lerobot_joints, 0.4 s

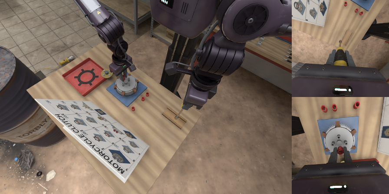R joints 90 32 -117 119 -66 -13 -96, 343 -106 954, 0 0 -100, 100 0 0, 19. L joints 135 61 -126 133 -80 18 86, 359 246 1143, -1 1 -100, -94 -34 0, 29. Torso joints 861. Base. Camera 611 255 1539, -38 -28 -88, -65 76 4
{"right_j1.pos": 90.0, "right_j2.pos": 32.0, "right_j3.pos": -116.6, "right_j4.pos": 119.0, "right_j5.pos": -66.0, "right_j6.pos": -12.9, "right_j7.pos": -95.6, "right_grip.pos": 17, "left_j1.pos": 134.9, "left_j2.pos": 60.9, "left_j3.pos": -125.9, "left_j4.pos": 132.7, "left_j5.pos": -80.1, "left_j6.pos": 18.0, "left_j7.pos": 86.4, "left_grip.pos": 26, "t1.pos": 861.2, "forward.pos": 0.0, "left.pos": 0.0, "turn_left.pos": 0.0}

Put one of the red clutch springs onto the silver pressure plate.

{"right_j1.pos": 90.3, "right_j2.pos": 34.1, "right_j3.pos": -117.3, "right_j4.pos": 120.1, "right_j5.pos": -65.8, "right_j6.pos": -13.3, "right_j7.pos": -96.8, "right_grip.pos": 0, "left_j1.pos": 134.9, "left_j2.pos": 60.8, "left_j3.pos": -125.8, "left_j4.pos": 132.7, "left_j5.pos": -80.1, "left_j6.pos": 18.1, "left_j7.pos": 86.5, "left_grip.pos": 0, "t1.pos": 861.2, "forward.pos": 0.0, "left.pos": 0.1, "turn_left.pos": 0.0}
